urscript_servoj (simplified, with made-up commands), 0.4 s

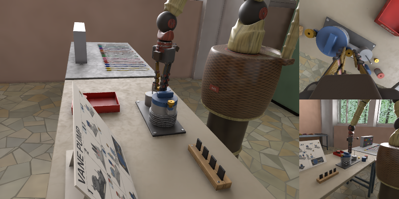R joints 7 15 42 98 1 25 -21, 516 -59 154, 1 0 -100, 23 -97 0, 24. Torso joints 357. Base. Camera 1084 655 515, -53 -73 -43, -83 56 7
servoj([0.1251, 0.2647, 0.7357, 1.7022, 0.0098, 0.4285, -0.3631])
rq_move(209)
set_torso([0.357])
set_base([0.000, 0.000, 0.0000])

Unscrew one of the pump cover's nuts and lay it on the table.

servoj([0.1234, 0.2606, 0.7383, 1.7040, -0.0020, 0.4240, -1.3393])
rq_move(255)
